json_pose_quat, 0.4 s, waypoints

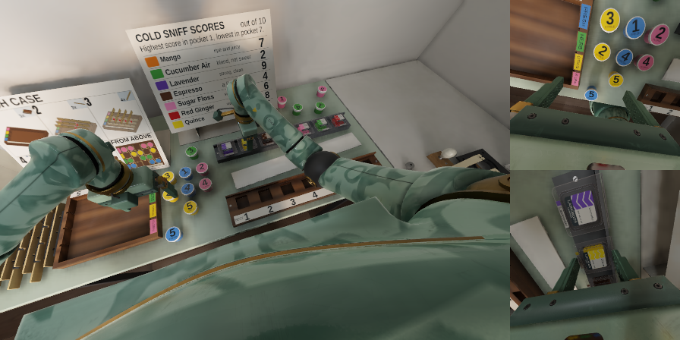R 515 -110 56, 0 0 -100, 100 0 0, 60. L 342 201 142, 0 0 -100, 0 -100 0, 110. Base. Camera 128 -19 573, 44 -14 -89, -30 -95 0
{"right": {"position": [0.515, -0.110, 0.056], "rotation": [0.001, 0.707, 0.707, 0.000], "gripper": 0.060}, "left": {"position": [0.342, 0.201, 0.142], "rotation": [0.002, 1.000, 0.000, 0.001], "gripper": 0.110}, "base": [0.000, 0.000, 0.000]}

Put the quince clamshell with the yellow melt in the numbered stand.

{"right": {"position": [0.515, -0.109, 0.060], "rotation": [0.002, 0.708, 0.706, 0.001], "gripper": 0.042}}
